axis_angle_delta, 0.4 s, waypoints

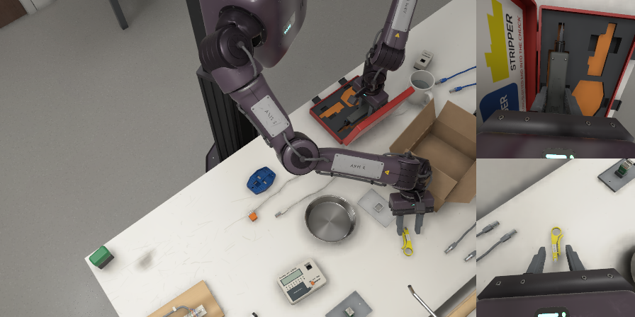R 617 -226 782, 27 -45 -85, -85 -53 1, 40. L 355 112 780, 1 2 -100, -91 42 0, 33. Base. Camera 514 -810 2151, -29 37 -88, 87 48 -9

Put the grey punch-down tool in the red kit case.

right position: 0.5 -0.8 -2.6; rotation: 0.41 -0.85 0.33 0.2
left position: 0.0 0.1 -0.8; gripper: 0.1
base: 0.0 0.0 0.0
